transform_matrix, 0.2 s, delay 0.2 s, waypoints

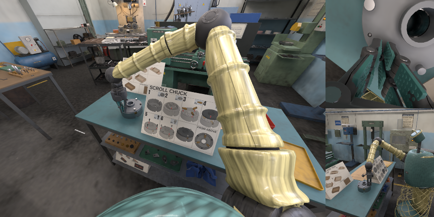R 744 22 86, 1 2 -100, -21 -98 -2, 8. Base. Head -20 40. Camera 130 -31 555, 72 -27 -64, -35 -94 0
matrix: 0.978 -0.209 0.012 0.744 -0.209 -0.978 0.016 0.022 0.008 -0.018 -1.000 0.086; gripper: 0.008
base: 0.000 0.000 0.000
head: -0.356 0.700

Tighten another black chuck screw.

matrix: 0.416 -0.909 0.013 0.744 -0.910 -0.416 0.009 0.022 -0.003 -0.016 -1.000 0.086; gripper: 0.005
base: 0.000 0.000 -0.001
